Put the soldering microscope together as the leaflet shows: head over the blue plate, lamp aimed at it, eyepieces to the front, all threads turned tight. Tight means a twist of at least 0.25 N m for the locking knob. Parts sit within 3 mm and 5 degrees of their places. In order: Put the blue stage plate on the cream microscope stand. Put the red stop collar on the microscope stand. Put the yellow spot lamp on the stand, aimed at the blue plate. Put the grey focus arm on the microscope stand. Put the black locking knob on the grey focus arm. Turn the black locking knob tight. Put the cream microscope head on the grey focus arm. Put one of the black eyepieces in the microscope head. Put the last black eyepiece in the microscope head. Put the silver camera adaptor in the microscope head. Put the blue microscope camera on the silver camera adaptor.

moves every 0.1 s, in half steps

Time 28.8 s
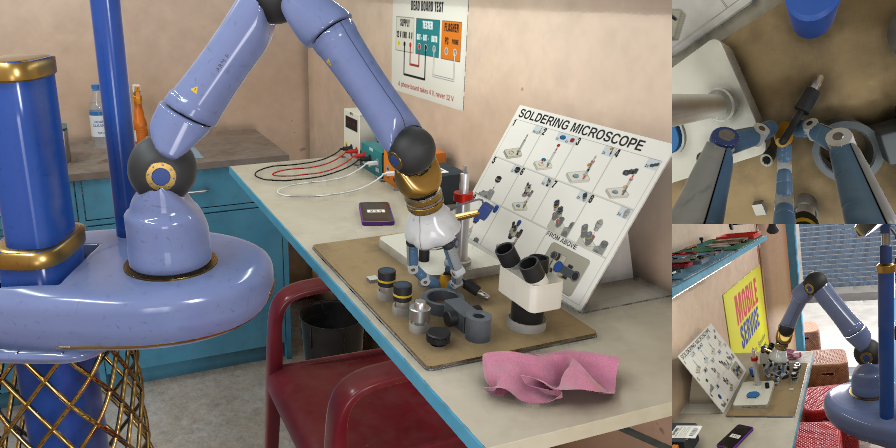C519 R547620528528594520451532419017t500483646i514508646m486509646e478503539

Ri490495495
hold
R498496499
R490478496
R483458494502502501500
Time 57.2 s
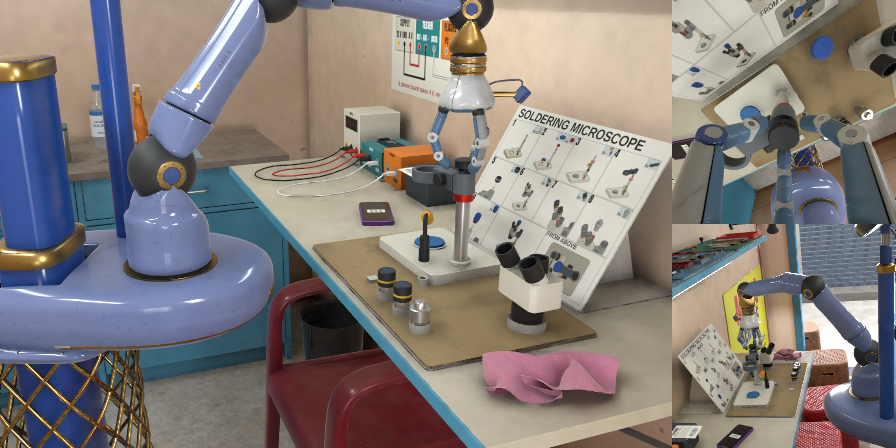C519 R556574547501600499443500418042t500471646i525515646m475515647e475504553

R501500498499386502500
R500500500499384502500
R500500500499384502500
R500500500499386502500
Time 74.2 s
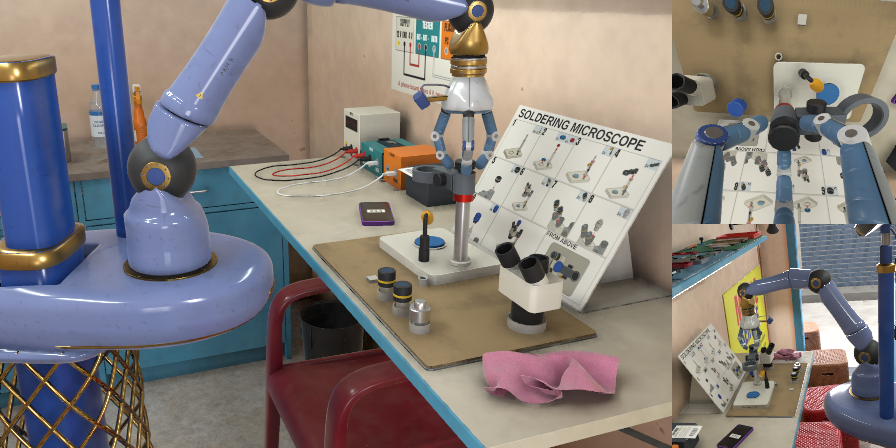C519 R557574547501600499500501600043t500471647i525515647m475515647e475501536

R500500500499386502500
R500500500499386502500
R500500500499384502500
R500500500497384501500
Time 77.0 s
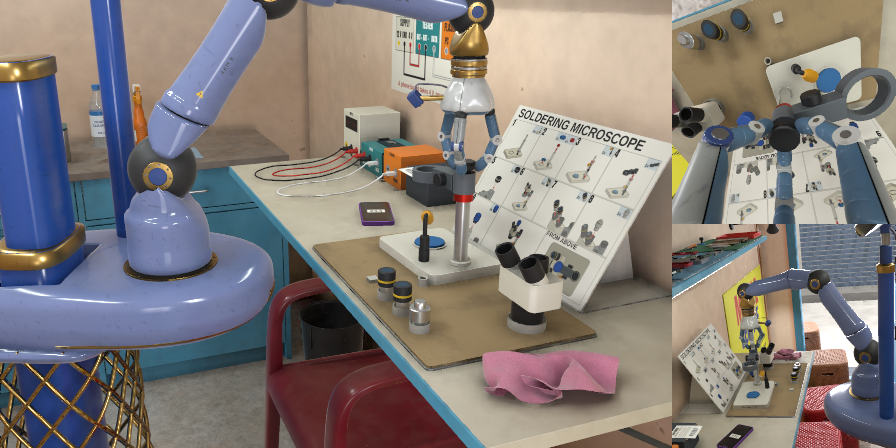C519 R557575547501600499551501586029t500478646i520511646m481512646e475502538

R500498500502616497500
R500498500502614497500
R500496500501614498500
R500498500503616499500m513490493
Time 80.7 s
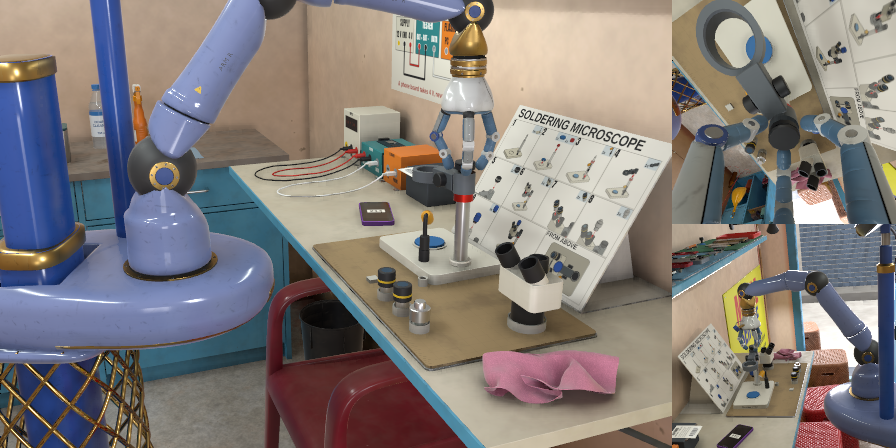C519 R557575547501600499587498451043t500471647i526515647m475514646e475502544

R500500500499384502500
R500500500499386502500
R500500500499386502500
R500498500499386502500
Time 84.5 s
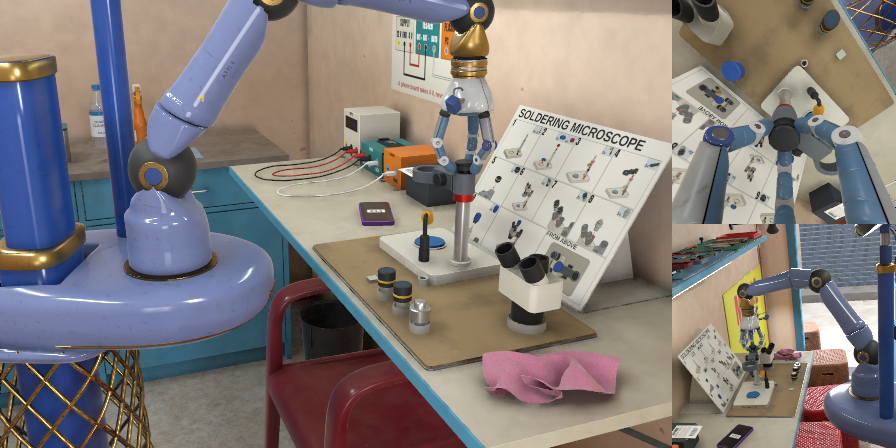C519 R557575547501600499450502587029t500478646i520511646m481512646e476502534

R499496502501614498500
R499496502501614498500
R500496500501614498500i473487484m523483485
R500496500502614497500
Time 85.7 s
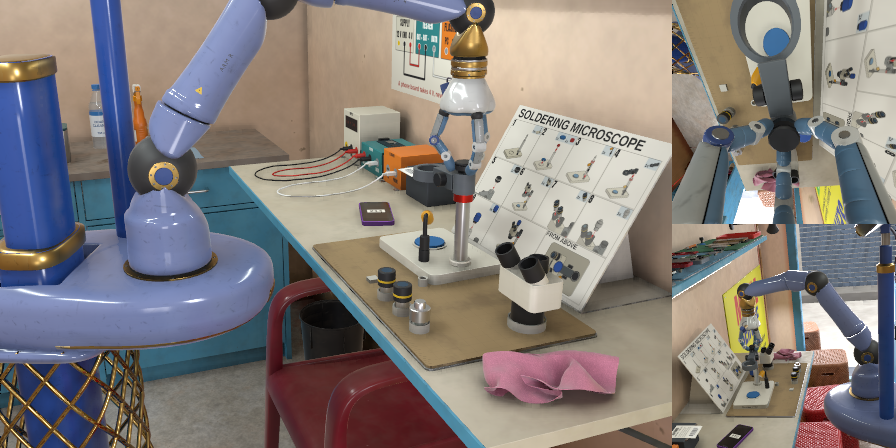C519 R557575547501600499593499464028t500478646i519511646m480511646e475502544

R500496500501614498500
R500496500501614498500
R501496498501614498500
R498496499501614498500
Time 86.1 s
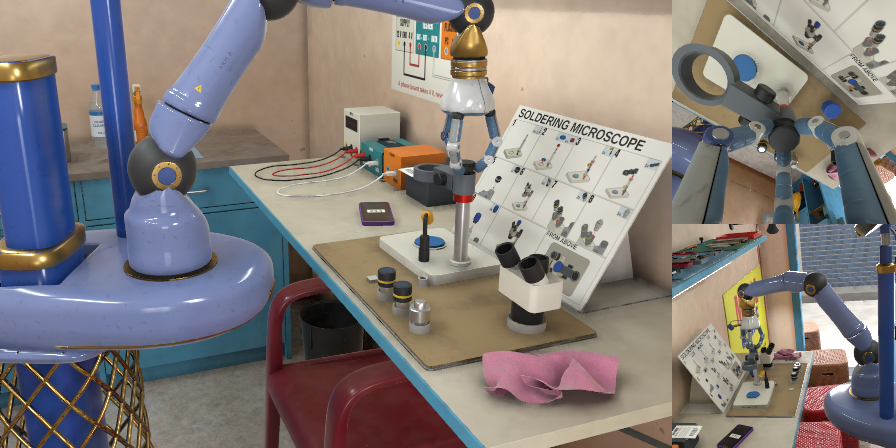C519 R557575547501600499547499412028t500478646i519511646m480511646e475502547

R500496500501614498500
R500496500501610498500t500518491i477488486m521485486
R500496500501594498500t500517492i477490487m520484487
R500496500500576500500t500520490i474489485m522482485
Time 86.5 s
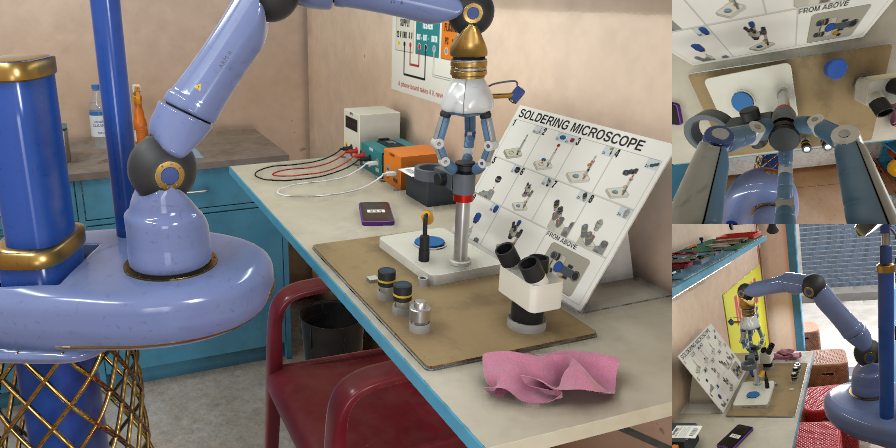C519 R557575547501600499463500407029t500478646i521509646m482514646e475503551

R501496498500566500500i471490483m522480484
R499496497500560500500m521478484
R499496497501546498500i470493483m520476484
R497496501500532500500t500521490i471496485m519474484
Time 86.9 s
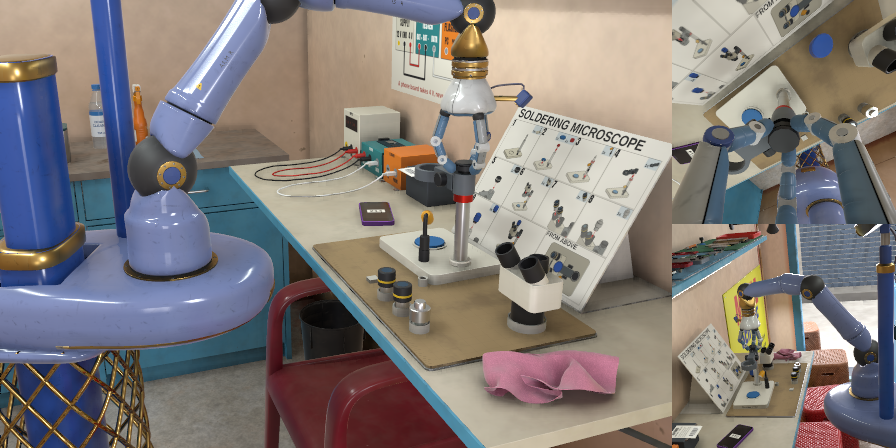C519 R557575547501600500429501429028t500478646i521504645m484517646e475504553

R497496501500524500500i471499486m518472484
R500500500500500500500i470500485m517470483
Ri469501485
Rt501521489i469502485m516469483
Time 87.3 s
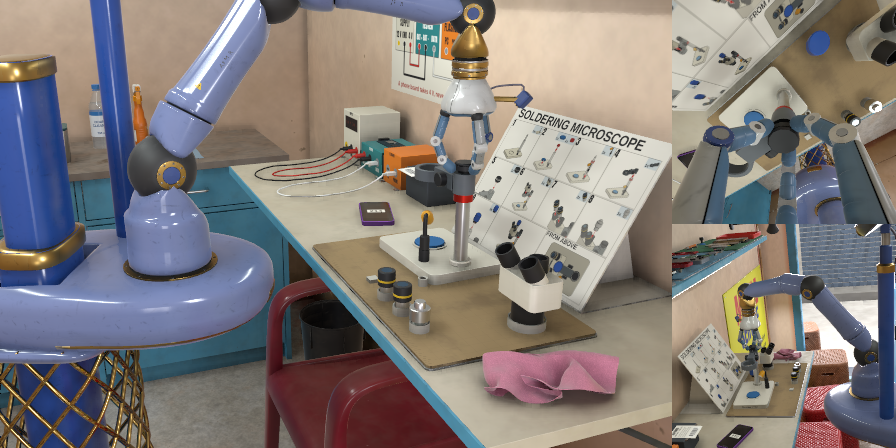C519 R557575547501600500427501432028t500478646i520505645m483517646e475504553

R497498501
Rt501521489i470502485m517468482
Rt501520490i471501486m518469483
Rt500510496i486499495m509484494
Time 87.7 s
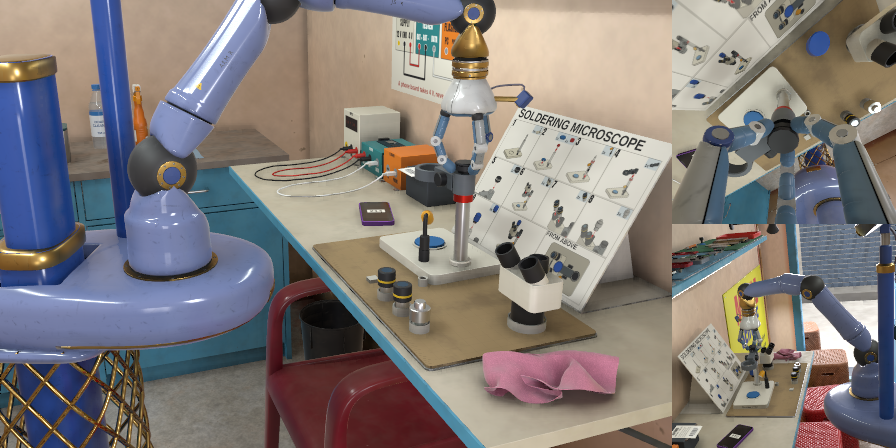C519 R557575547501600500427501432028t500478646i519506645m481516646e475504553

Rt500500499i500499500m501501500
Rt500499500i501500500m500501500
Rt500499500i501501500m499501500
Rt500499500i500502500m498500500
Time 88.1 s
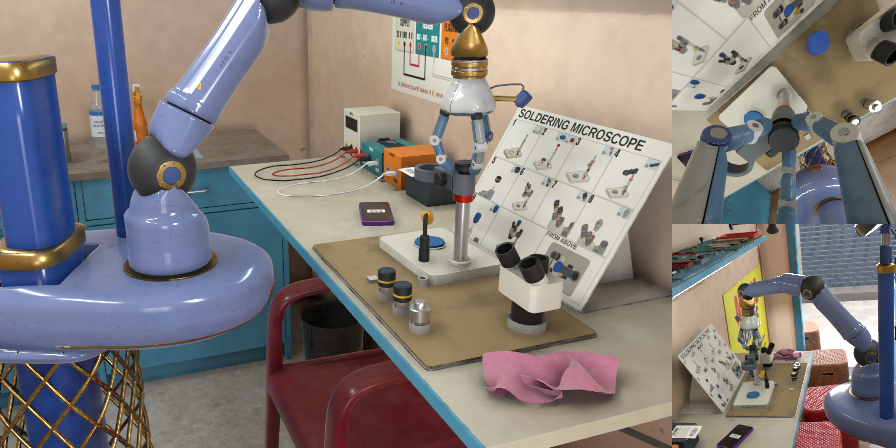C519 R557575547501600500426501432033t500476646i523506646m481518646e475504553

Rt500497500i501502500m497501500
Rt500493500i505507500m493500500
Ri506509500m494499500
Ri504508500m495498500
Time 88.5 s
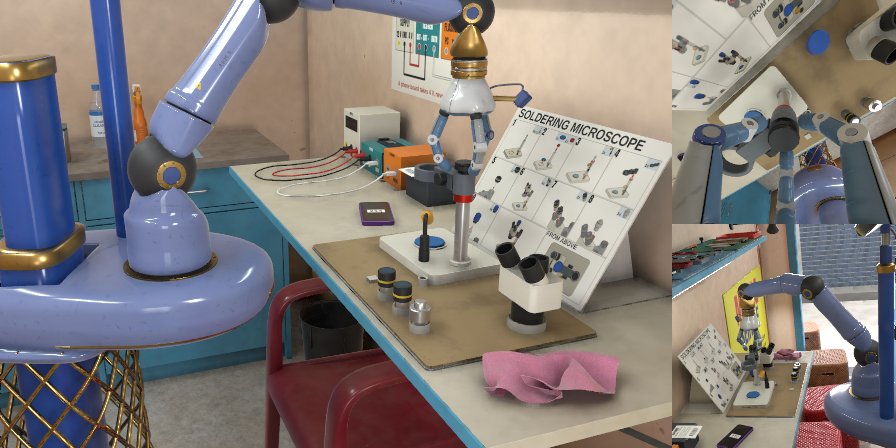C519 R557575547501600500426501433045t500469646i527513646m475518646e475504553

hold
R500486500i500501500m498499500
R500464500i500501500m499499500
R504458490500486500500
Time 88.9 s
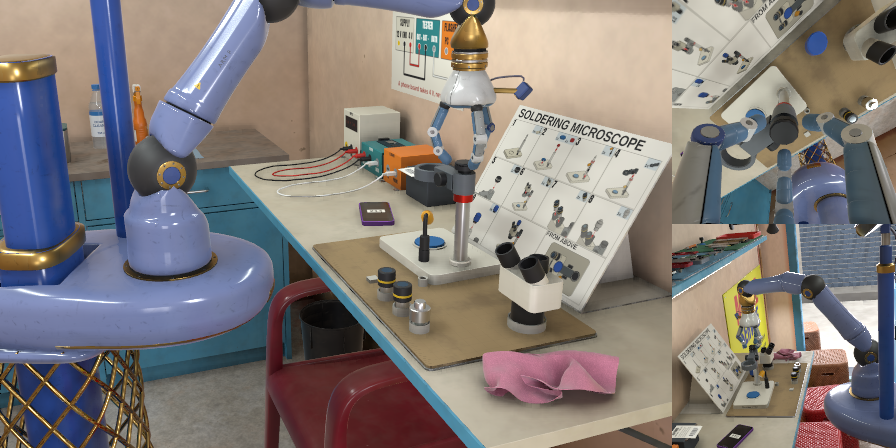C519 R557570547501600500427501432047t500469646i528516646m473516646e475503552

R510468478500464500500t500505499i494497499m506496498
R515488462499442502500t500502500i499499500m502499500
R518502452499426502500t500503499i497498499m504498499
R521510449500420500500t500508498i490494497m510494497
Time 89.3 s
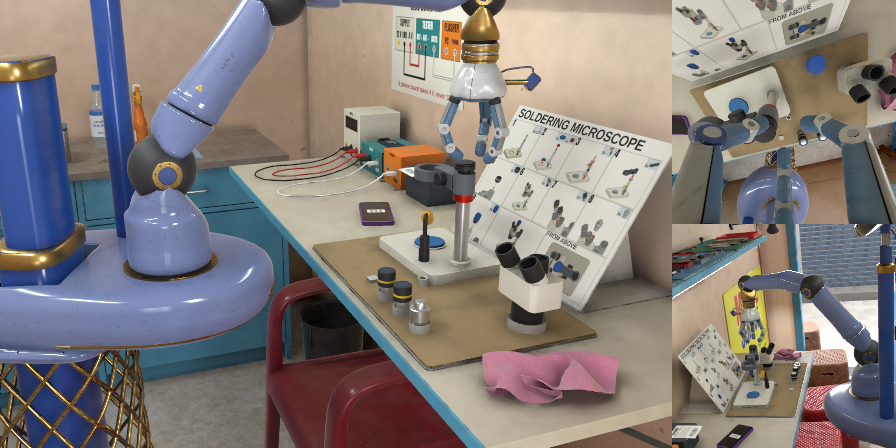C519 R560568539501600500463500407039t500472645i525514645m477514645e478504548

R521512449500418500500t500501500i499499500m501499500
R519512448500416500500t500504500i494497499m505497499
R522510447500416500500t500495502i505503502m494504502
R522510447500416500500
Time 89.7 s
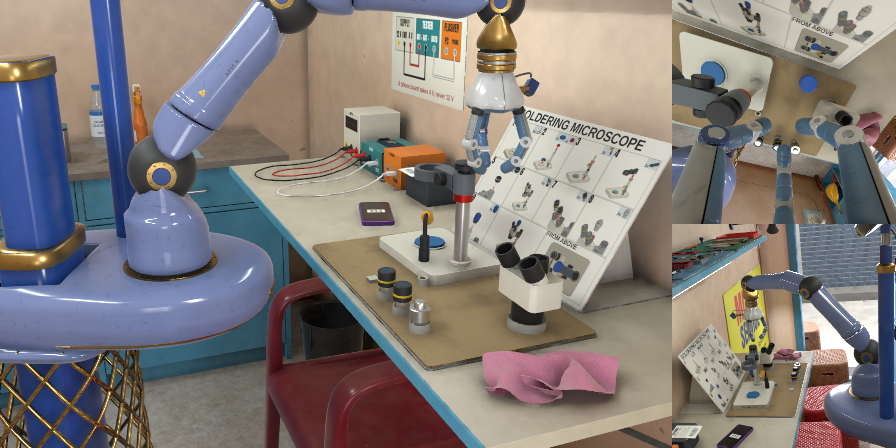C519 R564571528501600500522500402035t500474646i522513645m479512645e483507541

R522512447498418499500
R519512448498418499500m497501501
R519510448500416500500
R522510447499416502500
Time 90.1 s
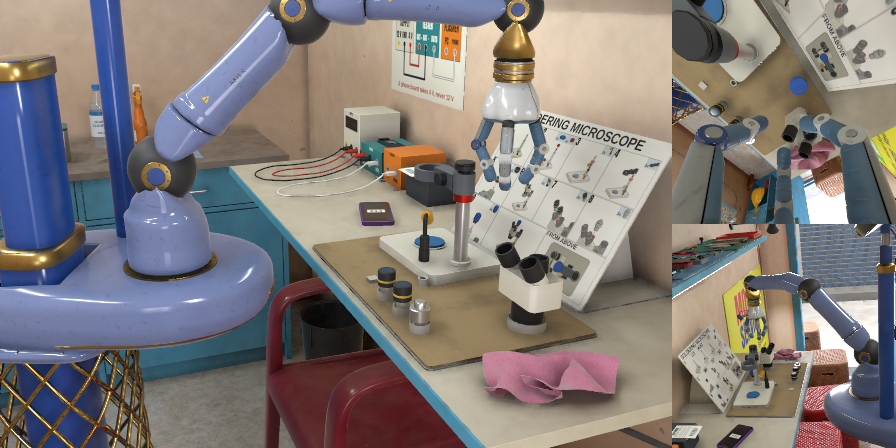C519 R569573517501600500573500432042t500471647i525514646m475514646e488511533

R522512447500418500500
R521512449500418500500
R519512448500416500500
R522512447500416500500
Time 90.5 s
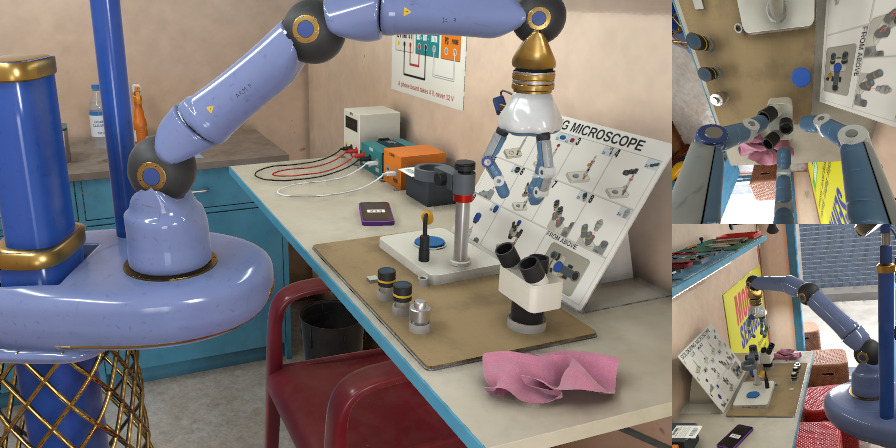C519 R573576506500600500599500485042t500471647i525514646m475514647e493517525

R521516449500418500500
R516528456498430499500
R513544465498446499500
R508552479500466500500
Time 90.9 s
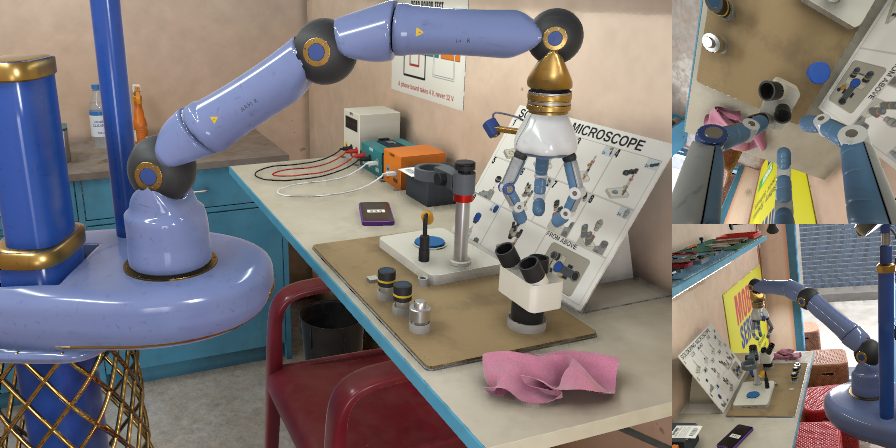C519 R576581498500600500596500528042t500471647i525514646m475514647e497524518

R504552490
R501536498
hold
hold
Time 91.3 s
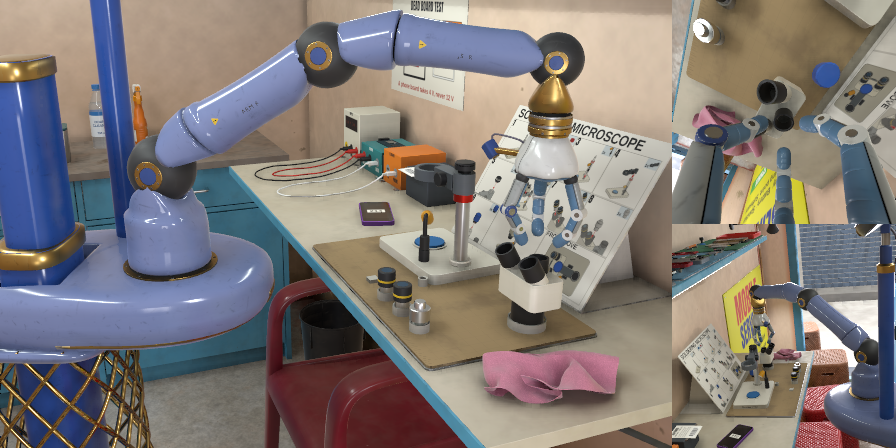C519 R577589497500600501594500534042t500471647i525514646m475514647e498526518

R500500500
R503508499498498499500
R504516498
R504526498
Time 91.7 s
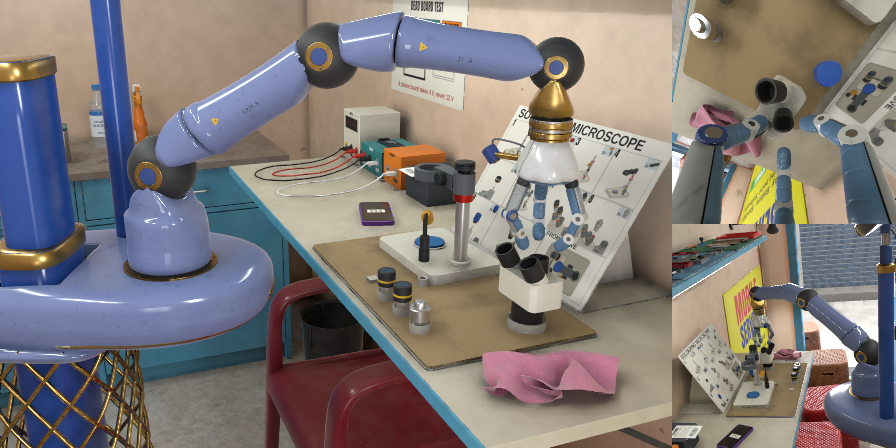C519 R577591497500600500594500535042t500471647i525514646m475514647e498526518

R501530498
R500534500
R500532500
R500524500
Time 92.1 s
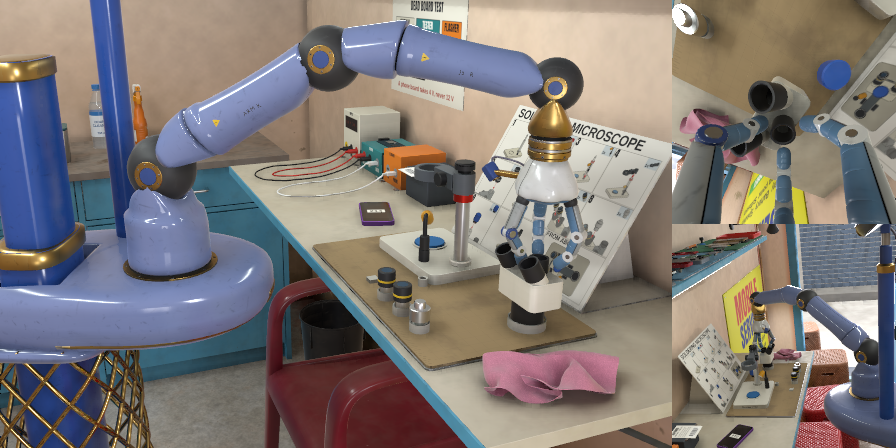C519 R577598497500600500594500535042t500471647i525514646m475514647e499527518

R500514500
R500506500
hold
Rt500503500i499499500m502499500
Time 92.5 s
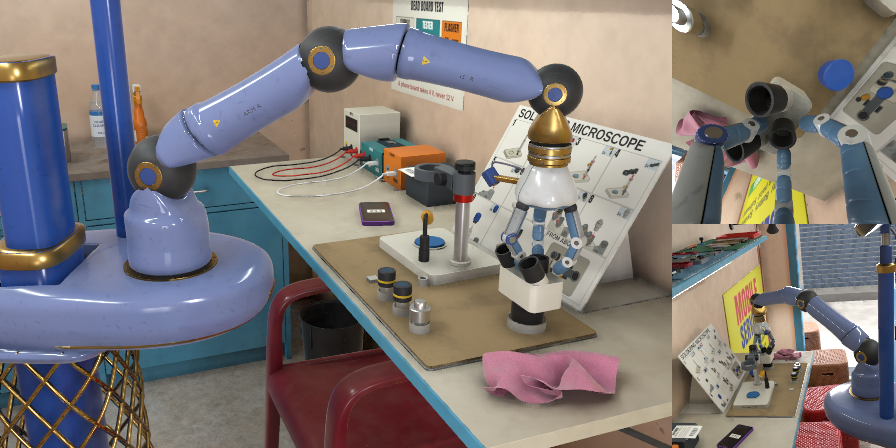C519 R577599497500600500594500535042t500471647i525514646m475514647e499527518

Rt500508500i494496500m507496500
Rt500512500i491495500m510494500
Rt500511500i490495500m510494500
Rt500502499i499499499m502499499
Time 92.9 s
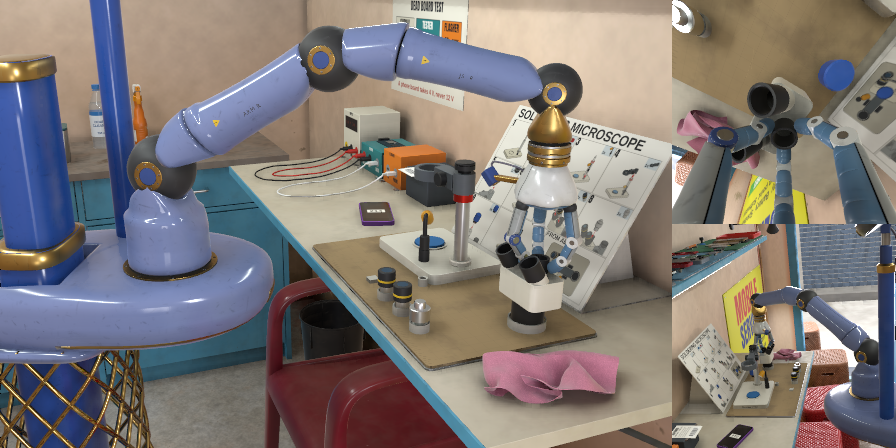C519 R577599497500600500594500535026t500479648i519511647m482510648e499527518

Rt500509494i489493493m511494493
Rt500517490i480488487m520489486
Rt500521488i477487485m523487484
Ri477487485
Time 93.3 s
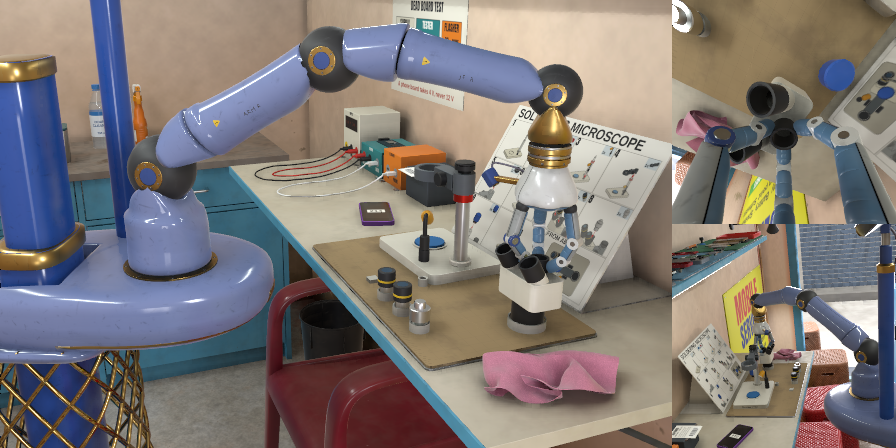C519 R577600497500600500594500535024t500480646i518511645m484509645e499527518

Rt500518491i480487488m519489488
Rt500513494i485490491m514492492
R500494500i485489491
R500474500
R499448502t500515493i483489490m515491491
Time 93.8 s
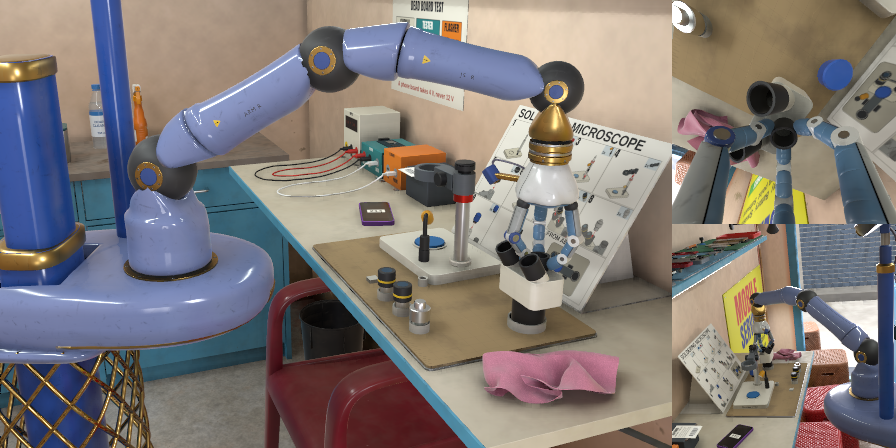C519 R578597497500600500594500535024t500479646i518510645m484509645e499527518

R497416501t500518491i481488488m518490489
R497396501t500520490i478486486m520488487
R496386502500502500500t500521489i477484485m521488486
R491378506500506500500i478484485
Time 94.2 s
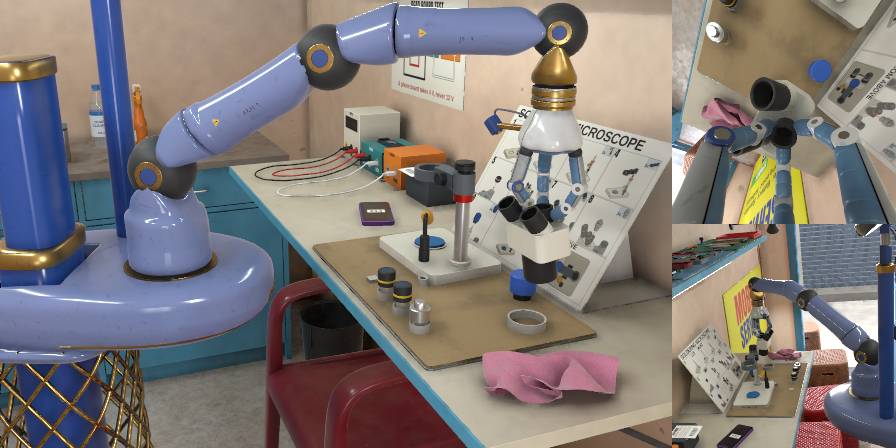C519 R577576497501600500594499534024t500479646i518511645m484508644e498526517

R474384522502516501500m521489487
R456402536502526501500
R434430555503540502500
R419454567503550502500
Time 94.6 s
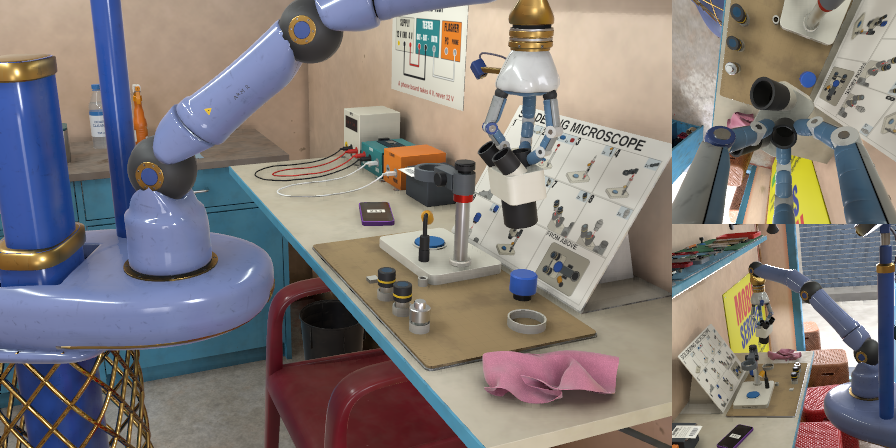C519 R568559506501600501599499512023t500479646i518511645m484509644e492517521

R412474572502556504500
R412480572502556504500
R415480574504556505500
R419476579504558505500i478483484m520488488
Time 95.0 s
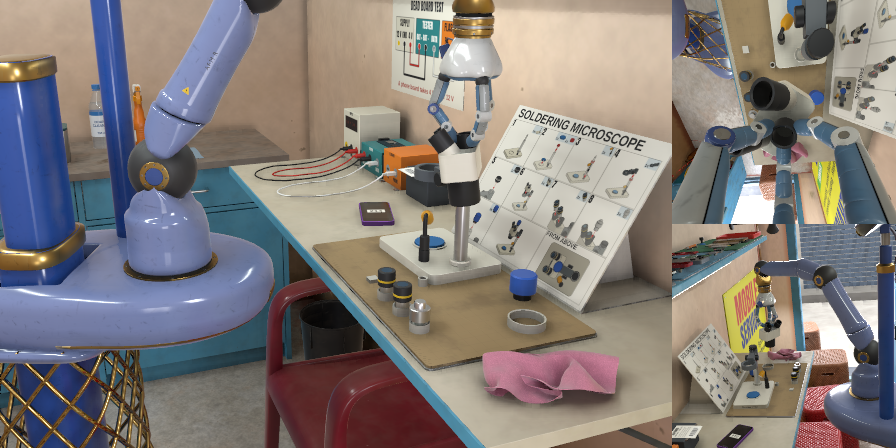C519 R552557519500600503597501477023t500479646i518511645m485509644e471499531

R428476587504560505500
R443476594504560505500
R466476602504560505500
R488476608503558507500
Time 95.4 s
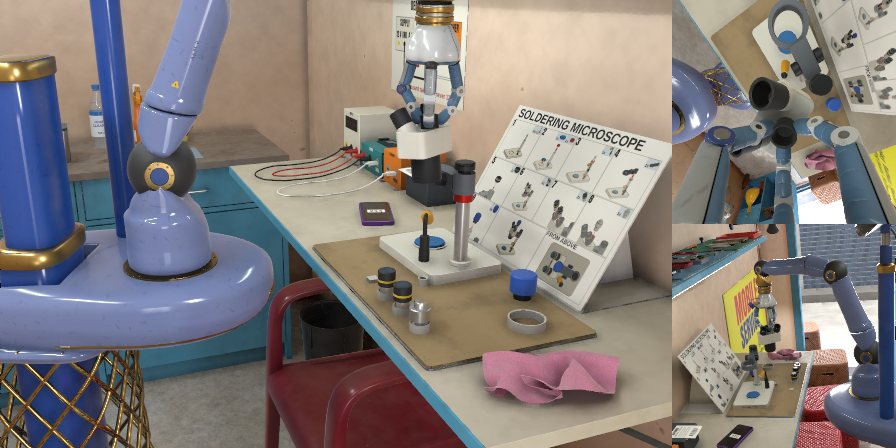C519 R539552541499600505575504434023t500479646i518510645m485508645e458493536

R510478611503554507500
R526480609504550505500
R532484599502544504500
R529490585502538504500
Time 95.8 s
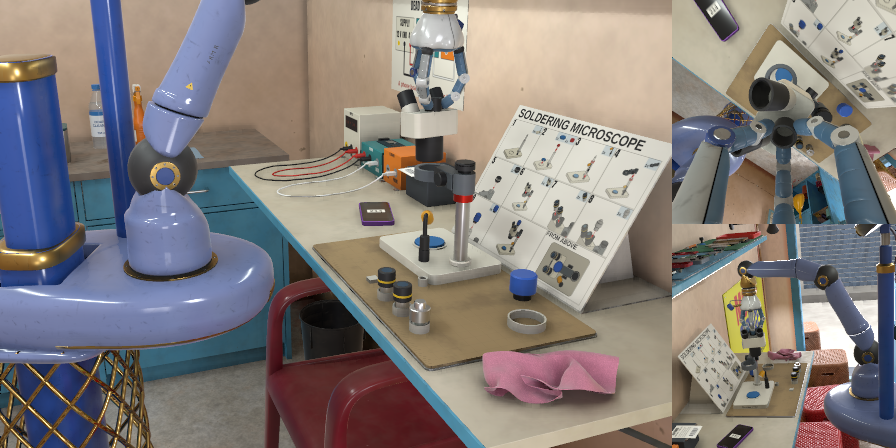C519 R544549563497600506548507413023t500479646i518510645m485508645e465496543

R520502558502526501500
R511512531503514499500
R505510510503506499500
Ri478482484m519489488
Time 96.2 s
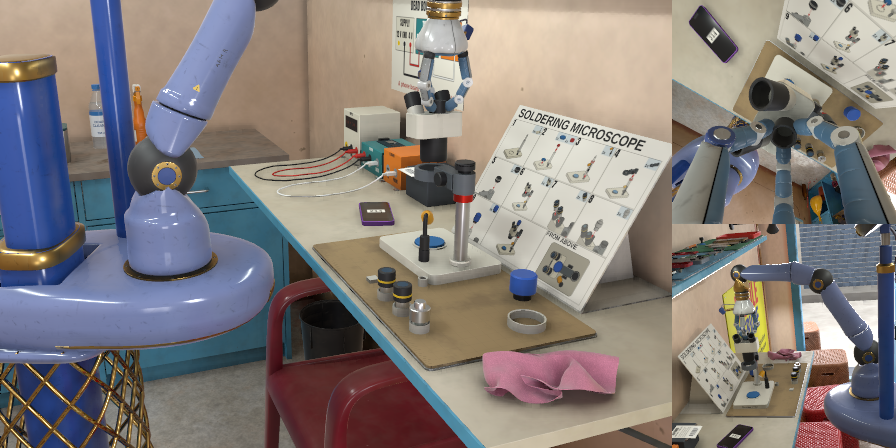C519 R547552570497600508539508408023t500479646i518510645m485508645e469499547

hold
hold
R499494497504500500500
R501494498509500501500
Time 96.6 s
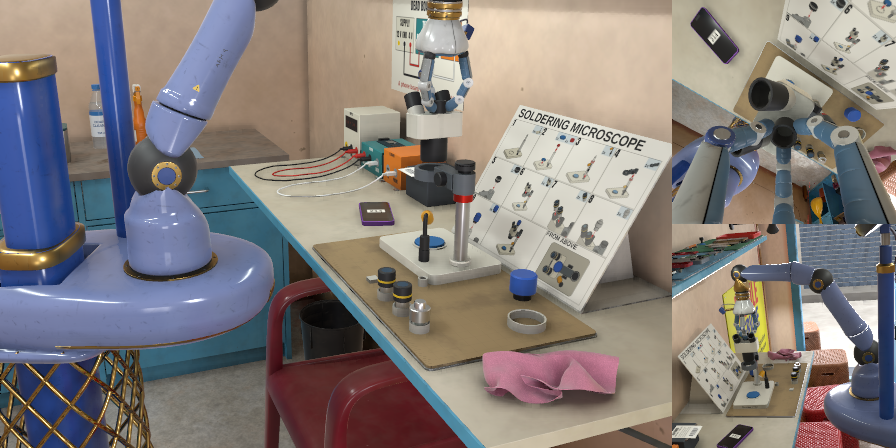C519 R547552569497600509539510408024t500479646i519510645m485508645e469499546

R501494498511500502500
R501496498511498502500
R498502499
R498508499
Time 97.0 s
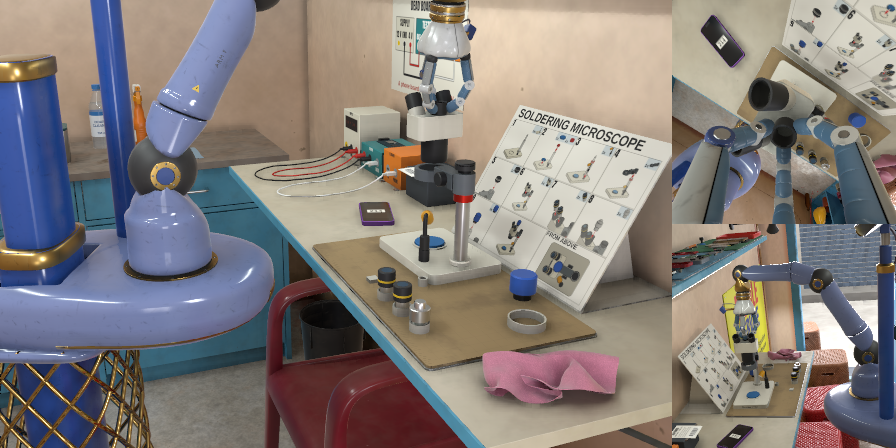C519 R547553569496599515540515409024t500479646i519510645m485508645e470499545

R498516499
R500524500t501522488m518489489
R498526499
R498526499
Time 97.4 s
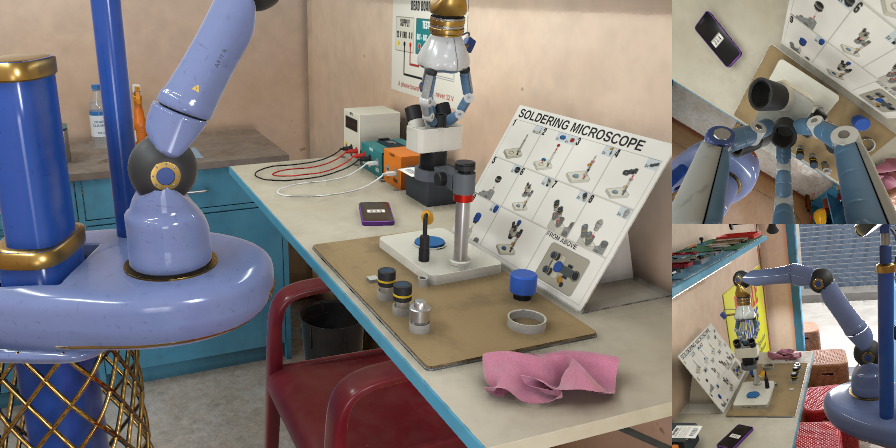C519 R547559569496599515539515409023t500479646i519510645m485508645e469499545

R498526499
R498526499e498500506
R498524499e497500508
R498524499
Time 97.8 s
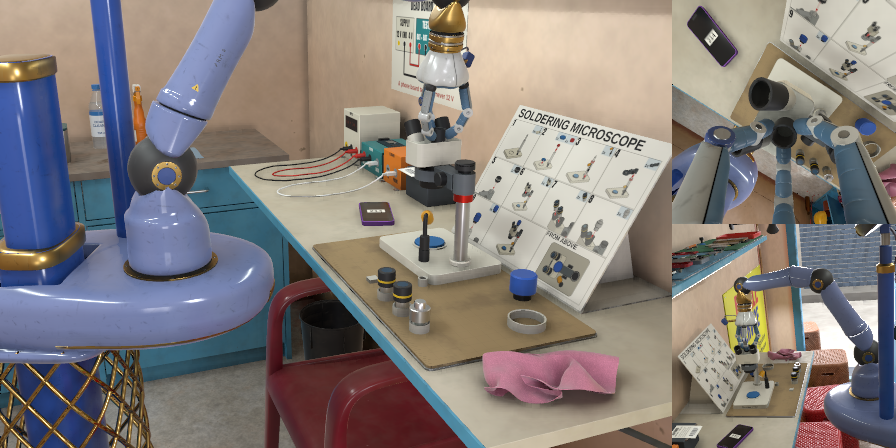C519 R547566570496599515540515409023t500479646i519510645m485508645e469499546

R499518497t501522488i477482483m517489490
R501508498
R500502500
R500502500
Rt501521489m517490490
hold
R500496500
hold
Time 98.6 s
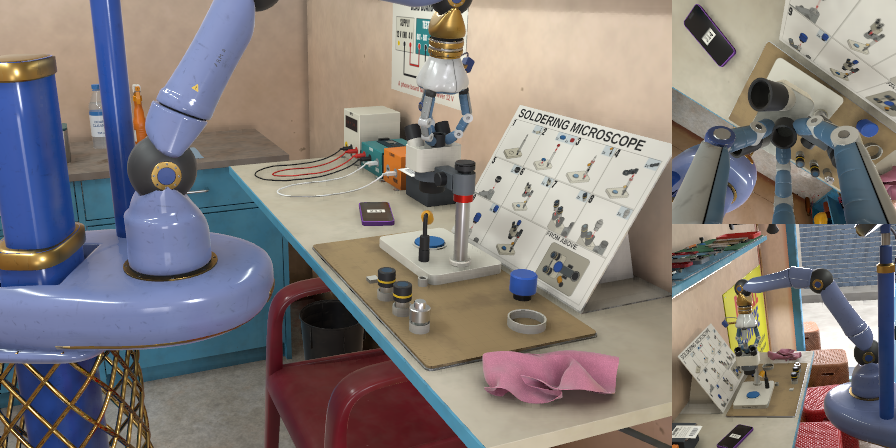C519 R547567569496599515540515409023t500479646i518510645m484508645e469499546

Rt501522488
hold
R500496500
hold
hold
Rt501522488i477481482m516490491
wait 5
R500500500t501512494i486489492m509495496
Rt500501500i498499500m501499500
Rt500499500i501500500m499500500
Rt500499500i501500500m499501500
Rt500499499i501500499m498501499
Rt500498500i502501500m498501500
Rt500495500i505503500m494504500
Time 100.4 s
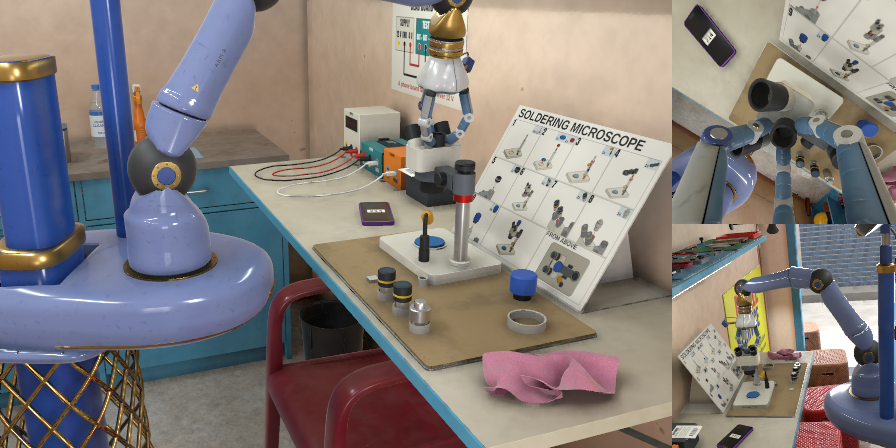C519 R547567569496599515540515409030t500476646i521511645m481510645e469499546

Ri505504501m494504501
Ri503502501
hold
Rt500499500
Rm499501501
hold
Ri500501500
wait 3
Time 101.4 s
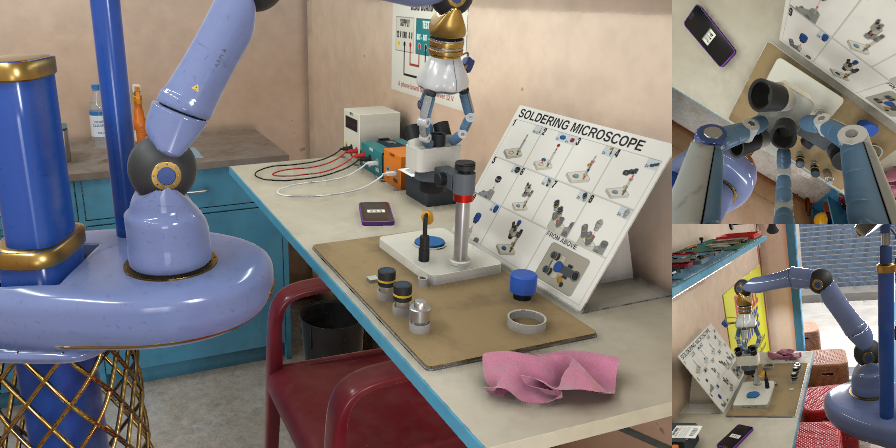C519 R547567569496599515540515409042t500471646i525515647m475514647e469499546

Rm499501500
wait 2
R498484499
R498466496
R495452490
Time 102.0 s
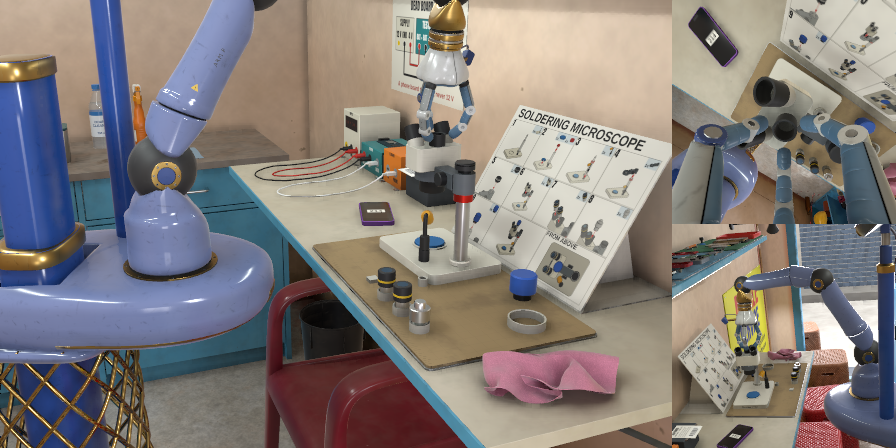C519 R547564569496599515540515409043t500471646i525515647m475515647e469499546

R488454478498502499500
R473480450496502500500
R458512424493502500500
R451532409491502499500
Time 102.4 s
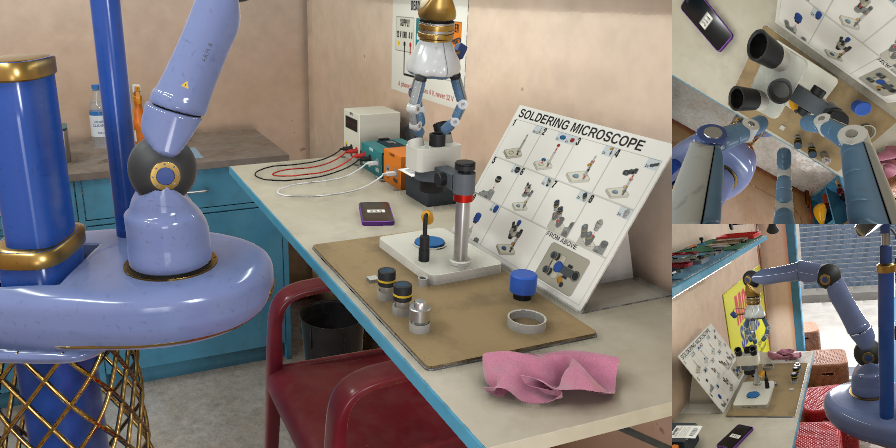C519 R541561557497599512538512408043t500471646i525515647m475515647e463495542

R450536407491502499500
R449536408491502499500
R451538409491502499500
R453542411489502498500
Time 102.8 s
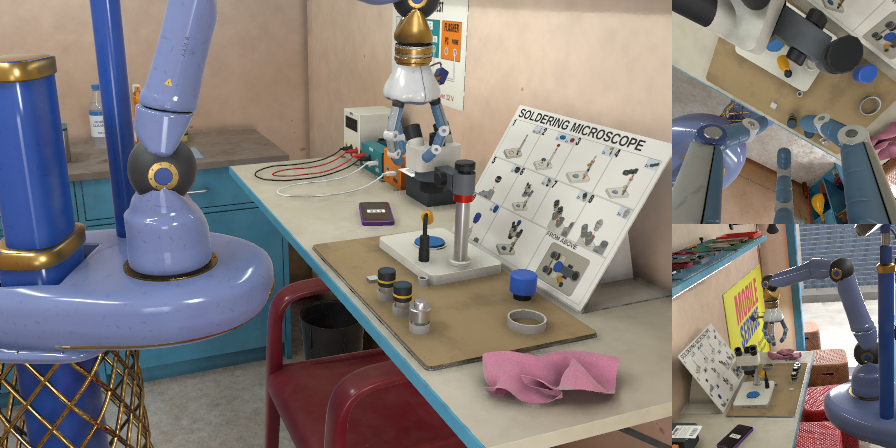C519 R530569538499600506537506407043t500471646i525515647m475515647e452491537

R454548416489502498500
R459562427
R468580439494500498500
R480596461
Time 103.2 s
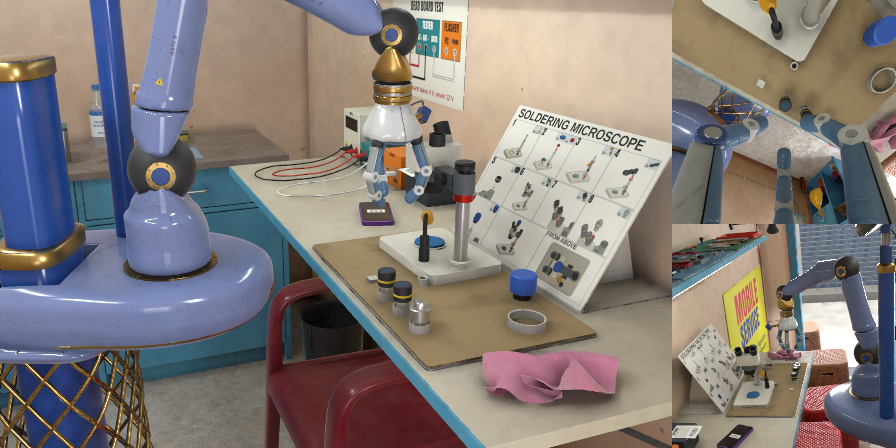C519 R523584523500600501537501407043t500471646i525515647m475515647e448490534

R490602479496502500500
R497602493
R499594497
R500574500
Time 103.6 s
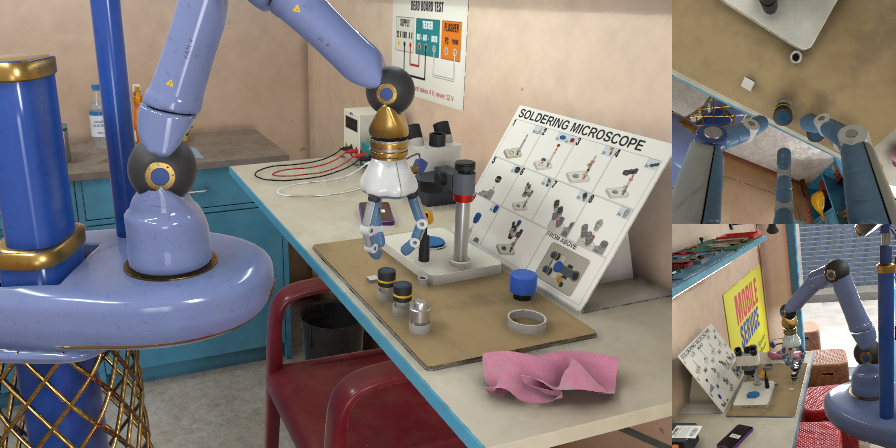C519 R522604521500600500536500407043t500471646i525515647m475515647e457492535

R500550500
R500524500
hold
hold
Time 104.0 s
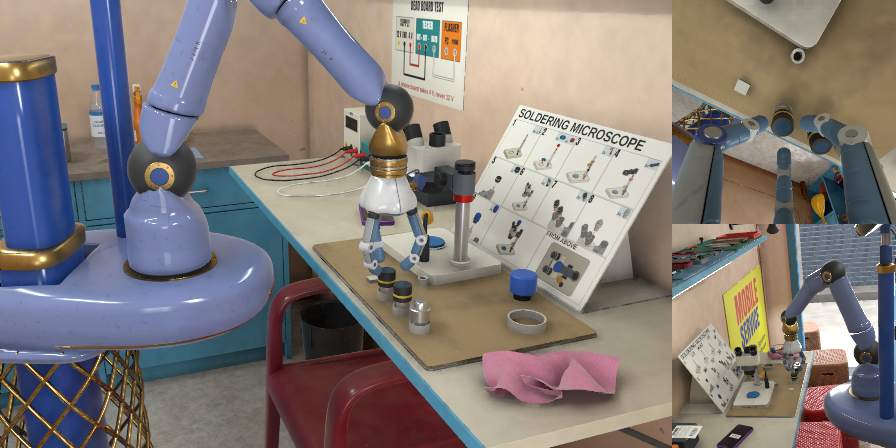C519 R522609521500600500536500407043t500471646i525515647m475515647e461494535

hold
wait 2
R501504503
R500512504502498501500
R501522503
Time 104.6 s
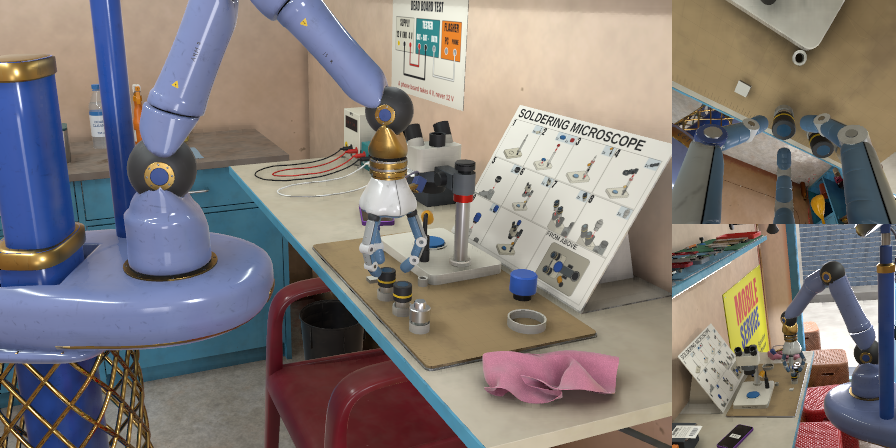C519 R522611522500600500536500407043t500471646i525515647m475515647e462494535

R500526500
R500522500
R500514500
hold
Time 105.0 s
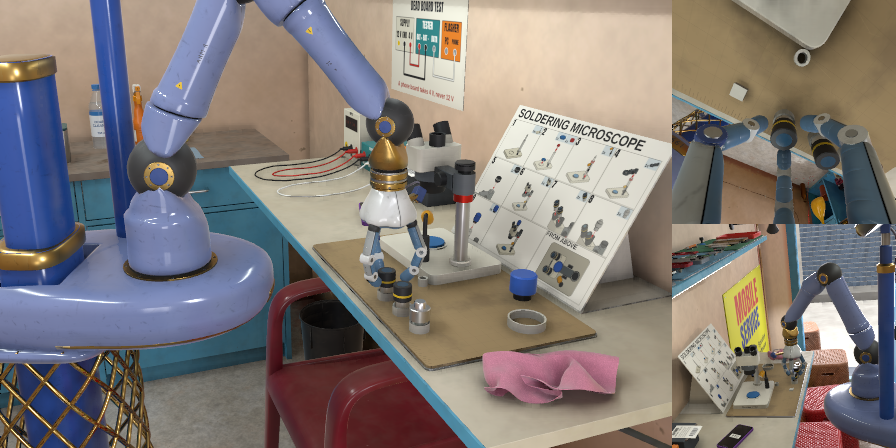C519 R522615522500600500537501407043t500471646i525515647m475515647e465495535

R500502500
hold
Rt500505500i495497500m505497500
Rt500511500i490494500m509494500
Rt500509500i492495500m508495500
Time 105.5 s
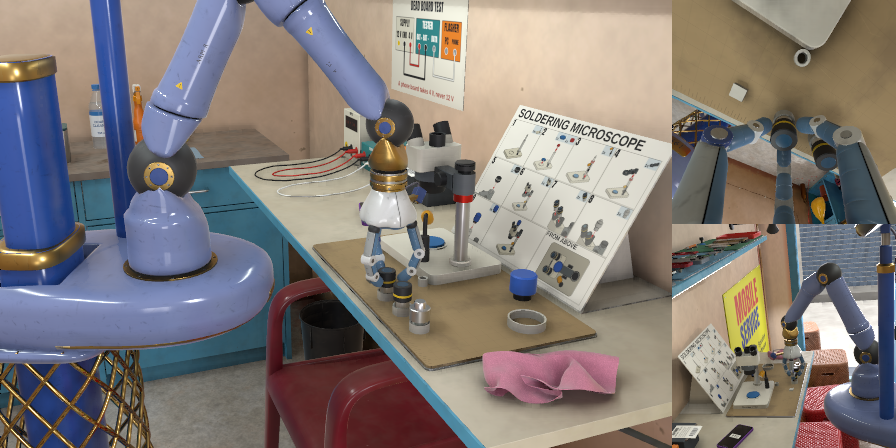C519 R522615522500600500537501407029t500478647i520511647m480511647e465496535

Rt500503499i495497498m505497498
Rt500505497i492495495m509495495
Rt500510495i487492493m513493493
Ri488493494
